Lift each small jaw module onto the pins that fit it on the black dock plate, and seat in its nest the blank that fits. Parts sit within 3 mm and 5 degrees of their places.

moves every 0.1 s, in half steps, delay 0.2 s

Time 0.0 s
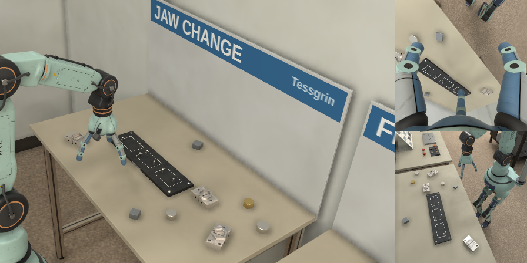C532 R445721560500600500416500554142t500418647i571541647m429541647e392626498

hold
B504500496
B515499485
B529498470
B542496456
B553495446
B558494441
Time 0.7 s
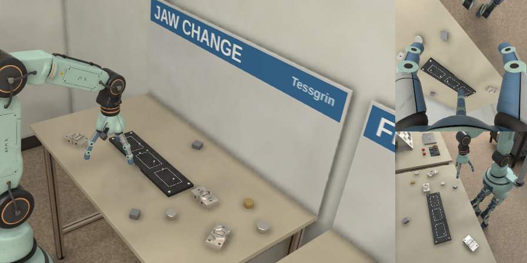C532 R457721563500600500420500561142t500418647i571541647m429541647e400626507

B559494439
B556494441
B550495448
B540496458
B527497471
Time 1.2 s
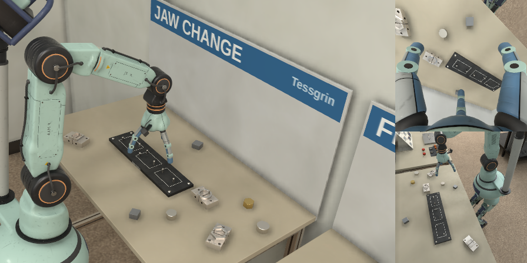C532 R492721571499600500436500577142t500418647i571541647m429541647e423626528

B513499486
hold
hold
hold
hold
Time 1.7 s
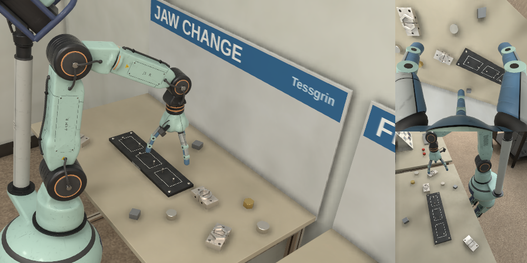C532 R499721570499600500440500580142t500418647i571541647m429541647e429627532

hold
hold
hold
R510510491t500508500i493496500m507496500
R522522481500498500500t500512500i490494500m510494500
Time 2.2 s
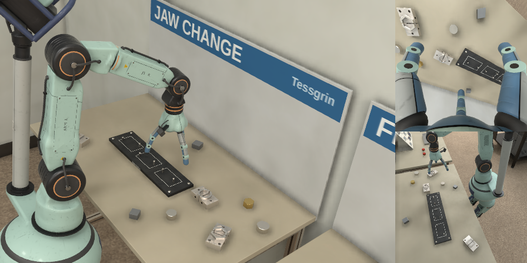C532 R500721571499600500440500580142t500418647i571541647m429541647e429627532

R536540467500492500500t500511500i490494500m510494500
R549554457500484500500t500509499i491495499m509495499
R555560451500480500500t500506500i491495500m509495500
R559562448499478497500t500505500i490495500m510495500
R559562448499478497500t500505500i491495500m509495500
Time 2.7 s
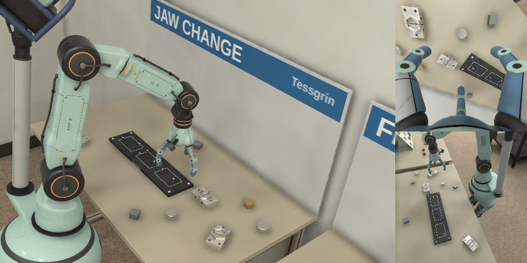C532 R510733561498600500432499573116t500433647i557533647m443533647e439628536

R559564448499476497500t500507500i496498500m504498500
R559564448499476497500t500508500i496498500m504498500
R559564448499478497500t500501500i499499500m501499500
R559562448499478497500t500505500i487492499m513492499
R559564448499476497500t500501500i499499500m501499500
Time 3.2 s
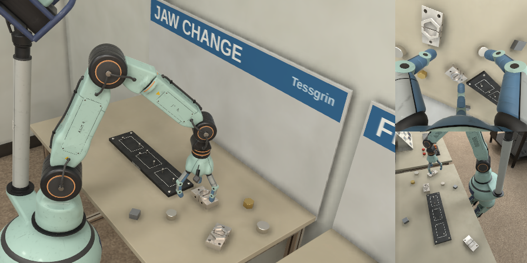C532 R526750547499600500418499557097t500442647i548528647m452528647e458635537

R555564451499480497500t500502500i499499500m501499500
R550562455501484498500t500502500i505503500m495503500
R536550469501490498500
R520538482499496497500
R507524494499498497500
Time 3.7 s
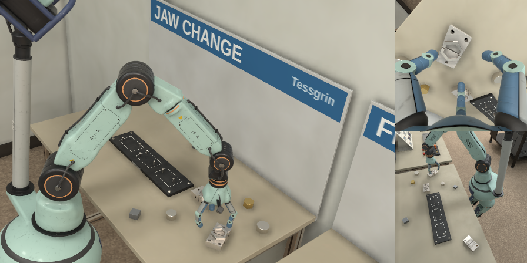C532 R540767534499600501409499542092t500445647i546527647m454527647e476645534

R501514498
R500506500
hold
hold
hold
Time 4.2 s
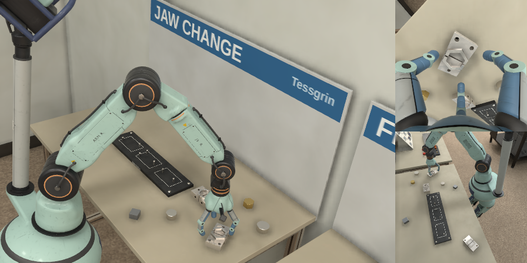C532 R541770533500600500409500541093t500445647i547527646m453527646e478647534

hold
R502516501
R501532503
R501540503
R502540501t500506500i495497500m505497500
R500530500t500512500i489494500m511494500
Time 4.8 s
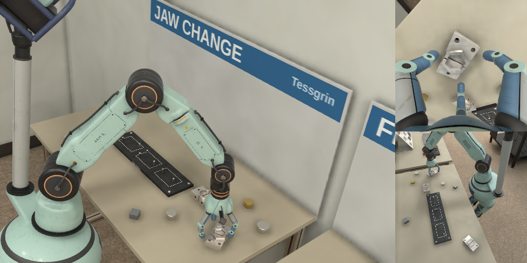C532 R541776534500600500409500542093t500445647i547527646m453527646e481650534

R500518500t500512500
R500506500t500512500i490494500m510494500
Rt500500499i497498500
Rt500507499i494495499m507495499
R499502502499500502500t500514497i486490496m513490496
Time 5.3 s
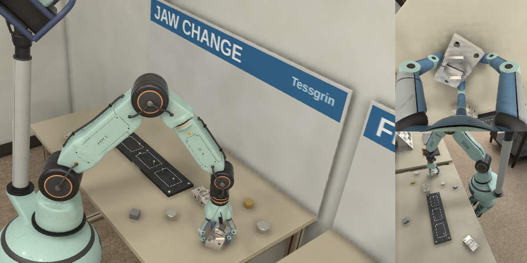C532 R541780534500600500409500542072t500454647i537522647m463523647e484652534

Rt500520496i481487494m518487494
R500500500i484488495m515488495
R500498500t500523495i488486496m513486496
R500486500t500521495i492486496m509486496
R500472500i493485496m508485496
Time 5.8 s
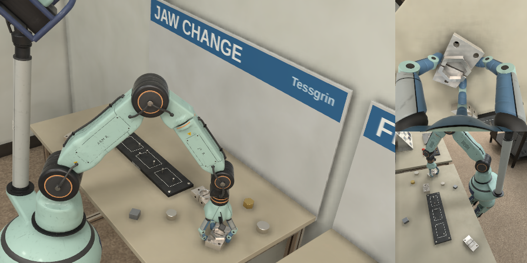C532 R541780534500600500409500541060t500454647i527520645m472521645e484652535

R500458500
R500454500i494484496m506484496
R500466500
R500484500
R501494498i495484496m505484496
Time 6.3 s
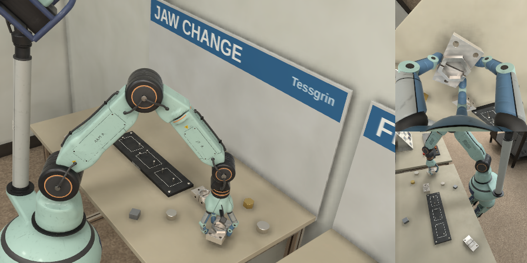C532 R541771534500600500409500542060t500453646i528519645m472519645e479648534

hold
Ri496484496m504483496
hold
R499496504i497484497m503484497
R493488512
R484480524501504498500
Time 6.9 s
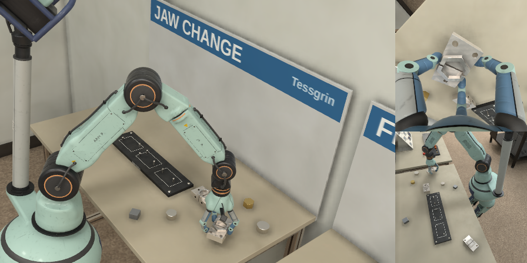C532 R541771534499600500409499542060t500452646i528518645m472518645e479647534

R468480550501516498500i486490495m514490495
R453484576500528500500
R446490589499542502500
R446496591500554500500i490487495m509489495
R446498591500558500500m508487495
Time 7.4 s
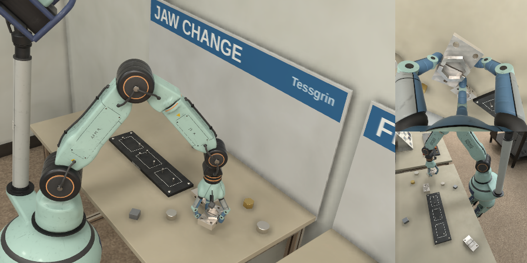C532 R531767549500600499420500560056t500454646i524520645m476520645e471643540

R445498592502558501500t500522496i493486496
R446498591502558501500m507486496
R446498589502560501500
R446498591502560501500i494485496m506486496
R446498591502558501500
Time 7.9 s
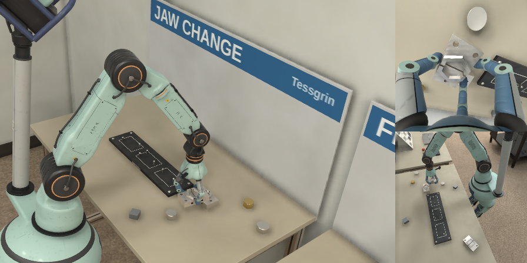C532 R517767574500600499463501593056t500453647i524519645m476519645e463640549

R446498591502558501500
R446498591502560501500i491489495m509489495
R446498591501560503500
R446498591501560503500
R446500591502558501500
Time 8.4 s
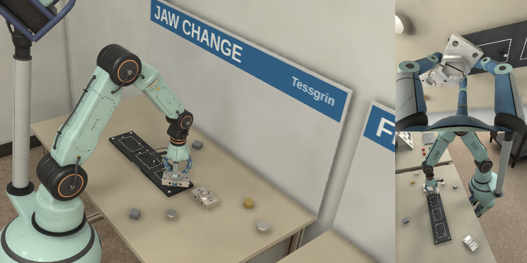C532 R502767599500600499519501598056t500453647i523520644m477520644e458641559

R445498592502558501500
R446498591502558501500
R446500591502558501500
R446502589502548501500
R451504582501534503500
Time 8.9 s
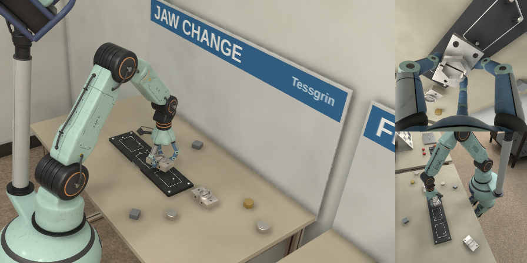C532 R487767624500600499568501574055t500454647i523520644m477520644e454645570

R463508563501518503500
R475512542502506501500
R489512522
R498510506
R500504500500500500500
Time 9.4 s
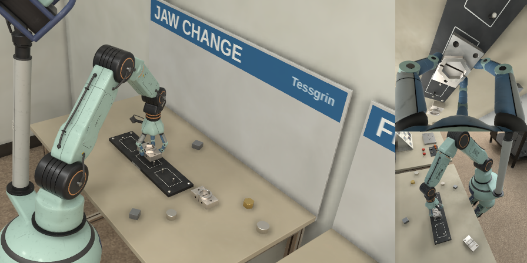C532 R478770639499600500579501562055t500454647i523520644m477520644e452650579

hold
hold
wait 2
R499502497497500501500
R499506497497500503500
R499506497
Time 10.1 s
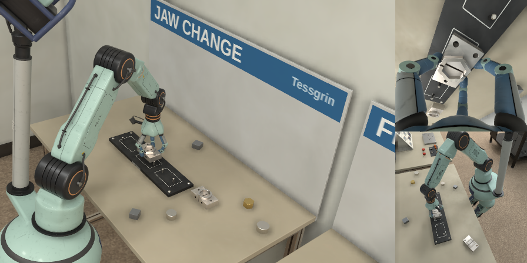C532 R478771639499600500579501562055t500454647i523520644m477520644e452651580

R500504500
R500502500
R500504500
R500506500
R500506500
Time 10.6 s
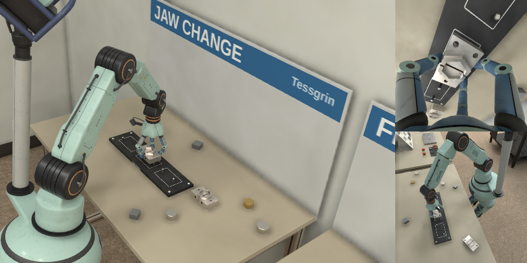C532 R478773639498600498579502562055t500454647i523520644m477520644e453652581

hold
Ri493487496m507488496
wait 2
R500504500
R500510500
R500512500
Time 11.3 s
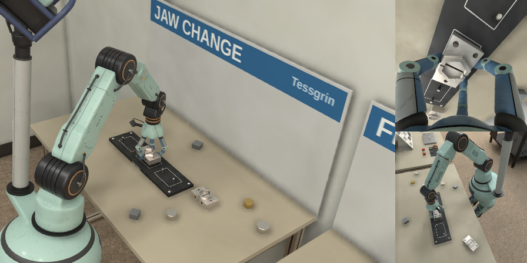C532 R478774639498600498579502562055t500454647i523520644m477520644e453653581

R500510500
R501506498
R501502498
hold
hold
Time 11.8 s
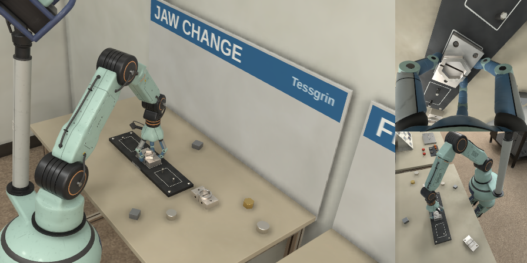C532 R478777639498600498579502562055t500454647i523520644m477520644e454654582

R498500499t500511498i496494498m504494498
Rt500501500i499500500m501500500
Rt500498500i502501500m498501500
R500500500t500496500i504501500m496501500
Rt500490500i517506501m483506501
Rt500486499i524509501m476509501
Rt500492500i522507502m478507502
R500498500t500501500i511502501m488502501
R500484500t500506500m497499500
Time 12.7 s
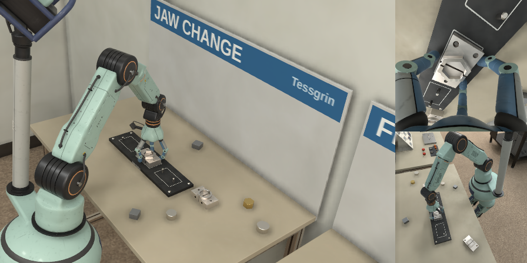C532 R478777639498600498579502562088t500441647i540527646m460527646e454654582

R497468501m500498500
R477456510500498500500
R450450519500496500500
R426462530500492500500
R412482535500488500500
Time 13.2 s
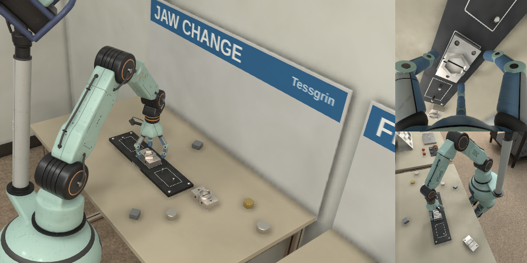C532 R474769640498600498578502562093t500446646i547528647m453527646e449649579

R405494536500486500500
R405498536500484500500
R405500536502484501500
R405500536502484501500
R405500536502484501500
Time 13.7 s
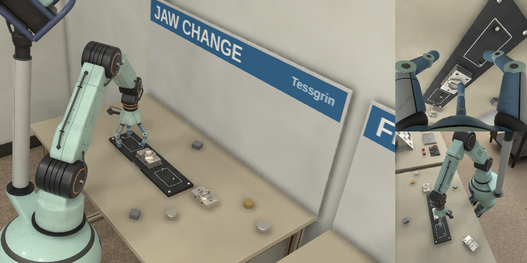C532 R450765650500600498570501572093t500446646i547528647m453527646e438649584

R406502537502484501500
R406500537502484501500
R404500538502484501500
R405500536500484500500
R405502536499486502500
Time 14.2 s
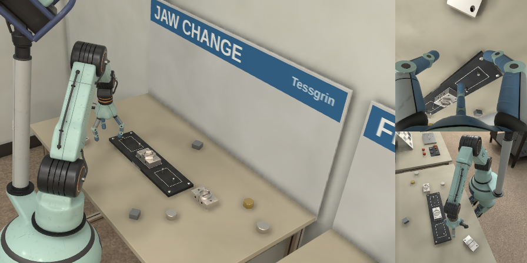C532 R424765660500600500558500581093t500446646i547528647m453527646e427653590

R407504535501488503500
R414508533502490501500
R437516525502492501500
R460522515
R484518507
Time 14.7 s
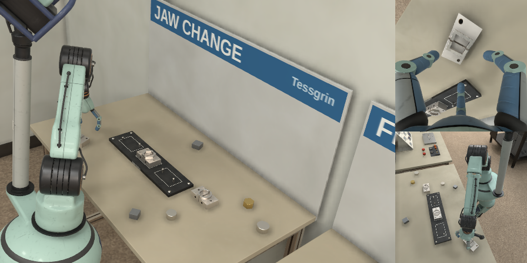C532 R401766669500600499549500587093t500446646i547528647m453527646e417659596

R497512501
R500506500
R500502500
hold
hold
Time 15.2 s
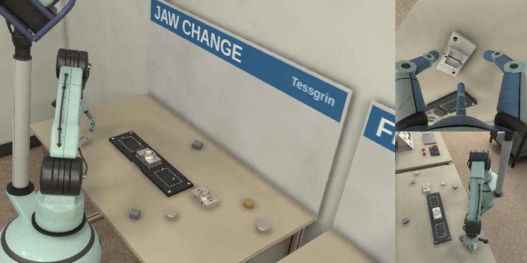C532 R396770671500600500547500588093t500446646i547528647m453527646e414663599

hold
R501514496
R503530493
R502540494
R501542498t500504500i495497500m506497500
R500532500t500510500i490493500m511494500
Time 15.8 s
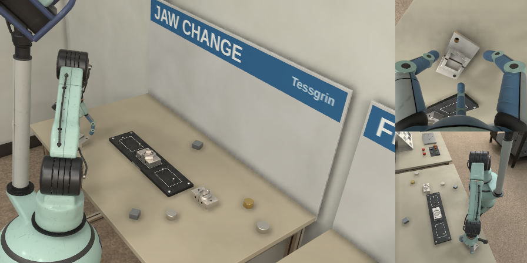C532 R396776670500600500547500588093t500446646i547528647m453527646e414664600

R500518500t500510500i490493500m511494500
Rt500512500i490494500m511494500
Rt500499500i490494500m510494500
Rt500506499i494496499m506495499
Rt500513497i488491496m511491496
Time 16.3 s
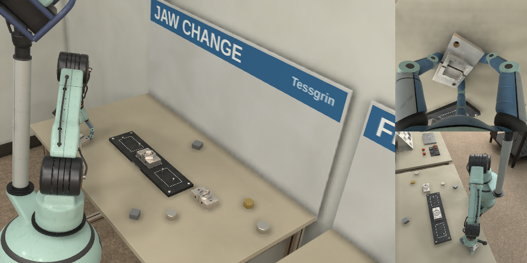C532 R396780670500600500547500588071t500453647i536522647m465522647e414667602

Rt500521496i485489494m515488494
Ri486489495
R500498500t500523495i487486495m513486495
R500486500t500521496i491486496m510485496
R500472500i492485496
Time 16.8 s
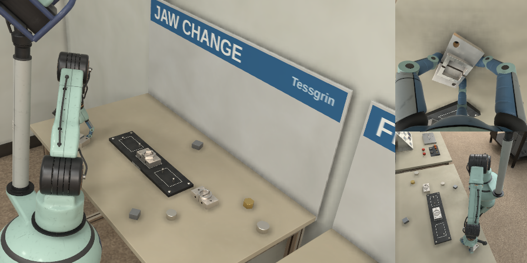C532 R396780670500600500547500588061t500454646i528520645m472520645e414667602

R500458500i493485496m508484496
R500452500
R500466500i493485497m507484496
R500482500
Ri495485496m506484496
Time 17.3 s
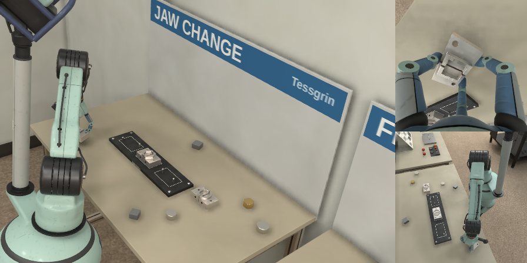C532 R396771670500600500547500588060t500453647i528519645m473519645e414662599

hold
Ri496484496m505484496
hold
R501496498i497484497m504484496
R509486499500502500500
R522474498500504500500
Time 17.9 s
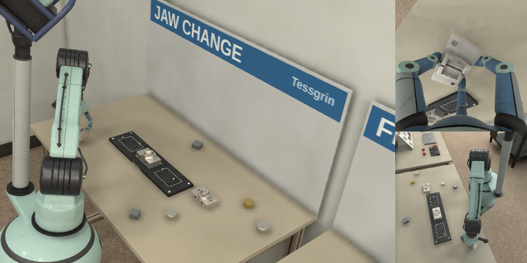C532 R396771670500600500547500588060t500452647i528518645m472518645e414662598

R553470497500508500500
R583474496500516500500
R598486495497520501500
R603494495497522501500
R603498495500522500500
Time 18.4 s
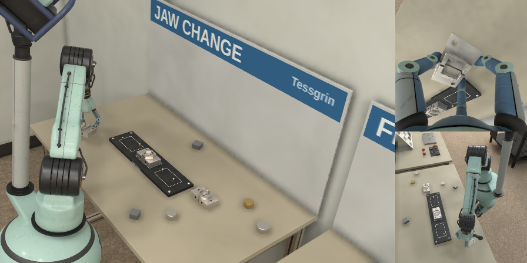C532 R410765669500600501555500583061t500452647i528517645m472518645e423658595

R601496494500522500500
R604498493500524500500
R603500495500522500500
R598504495500520500500
R592510495498518499500
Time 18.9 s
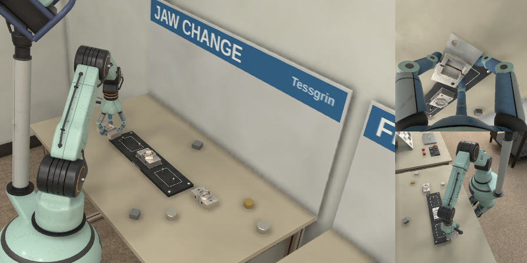C532 R438765667499600500572501570061t500452647i528517645m472518645e436657593

R566518495499512497500
R539522498
R518518498
R505510498500500500500
R500504500
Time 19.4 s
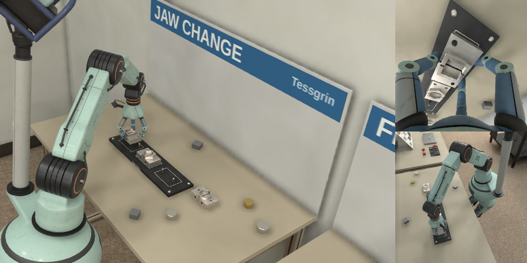C532 R457770666499600500579501561061t500452647i528517645m472518645e443661594

hold
hold
hold
hold
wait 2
R500500500501500503500
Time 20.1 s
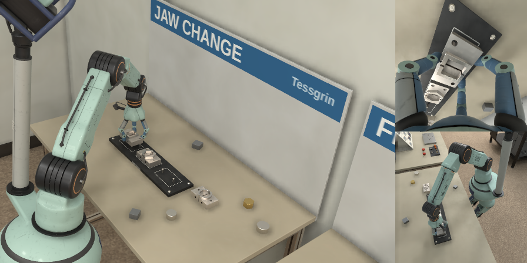C532 R457771666499600500579501561061t500452647i528517645m472518645e443661595

R500502500
R500504500
R498504499
R500504500
R500506500
R500506500
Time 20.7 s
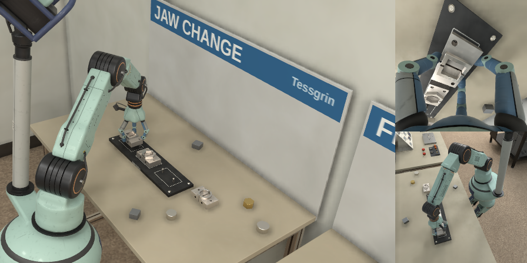C532 R457772667498600501579501561061t500452647i528517645m472518645e443662595

hold
hold
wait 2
R501504498
R501510498
R500512500
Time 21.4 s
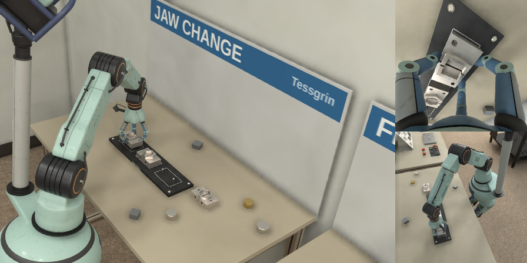C532 R457774667498600501579501561061t500452647i528517645m472518645e443663595

R500510500
R500506500t500524495i497485497m503484497
R500502500
hold
hold
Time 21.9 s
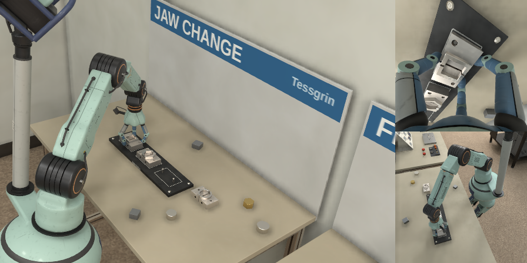C532 R457777667498600501579501561061t500452647i528518646m472518645e444664596

R500500500t500512498i497495499m503495499
R500498500t500499500i499500500m501500500
Rt500498500i502501500m498501500
Rt500496500i504501500m496501500
Rt500491500i516508500m484507500
Rt500488499i521510500m479509500
Rt500494500i516508501m483508501
Rt500502499i507503500m492504500
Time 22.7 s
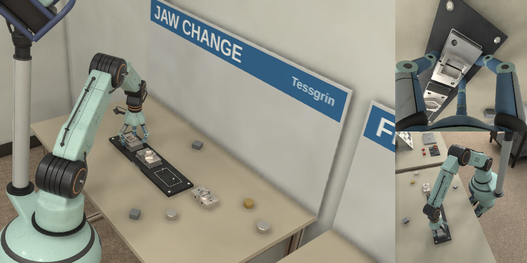C532 R457777667498600501579501561077t500444647i536522646m464522646e444664596

R500492500t500507500m499500500
R500476500m501499500
R511460487
R530450467
R551454447
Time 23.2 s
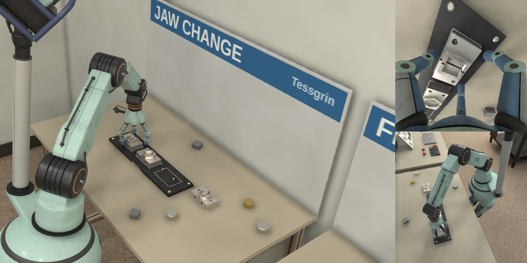C532 R457773666498600501579501561093t500446646i547527646m453527646e444661594

R564474435
R570490429498502499500
R571498427
R572500425
R574500426
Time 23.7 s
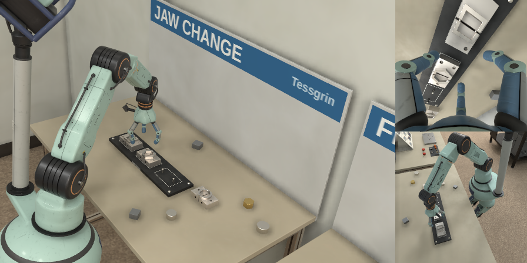C532 R472765650498600501579501561092t500446646i547527646m453527646e450652582

R574500426499500497500
R572500425
R572500425
R572500425498502499500
R574500426
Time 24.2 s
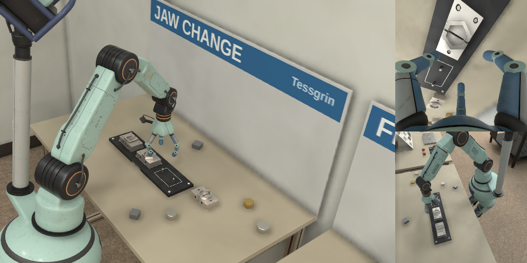C532 R492765629499600501579500561092t500446646i547527646m453527646e457647571

R574500426
R572500425499500497500
R572500425499502497500
R571500427
R571500427
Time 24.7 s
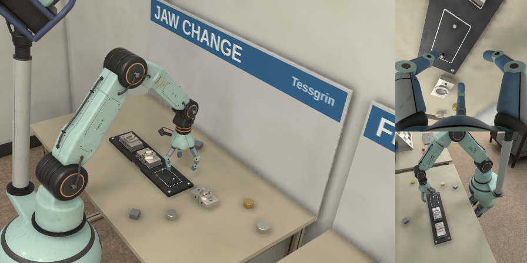C532 R512765608499600501580500560092t500446646i547527646m453527646e465646562

R571504427
R570508429
R557512441
R537518461
R519520479
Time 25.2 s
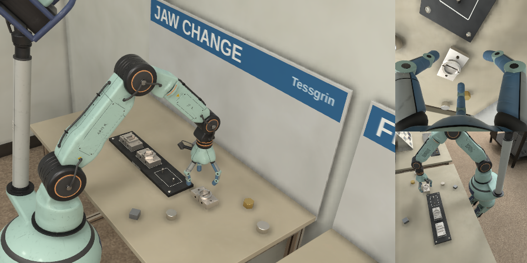C532 R531766588499600501581500559092t500446646i547527646m453527646e473649555

R507518494
R503510499
hold
hold
hold
